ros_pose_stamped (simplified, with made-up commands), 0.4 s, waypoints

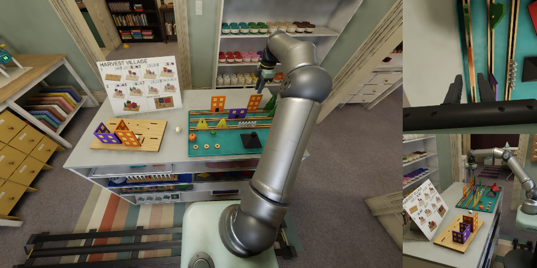R 642 -182 170, 0 0 -100, -100 -3 0, 26. Base. Head -2 51. Camera 8 148 589, 62 -2 -78, -3 -100 0
pose: {position: {x: 0.6421, y: -0.1816, z: 0.1697}, orientation: {x: -0.716, y: 0.698, z: 0.001, w: 0.000}}
gripper: {position: 0.0262}
base: {forward: 0.0000, left: 0.0000, turn_left: 0.000}
head: {pan: -0.031, tilt: 0.898}

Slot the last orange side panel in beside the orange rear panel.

pose: {position: {x: 0.6385, y: -0.1847, z: 0.0888}, orientation: {x: -0.716, y: 0.698, z: 0.002, w: 0.000}}
base: {forward: 0.0000, left: 0.0001, turn_left: 0.000}
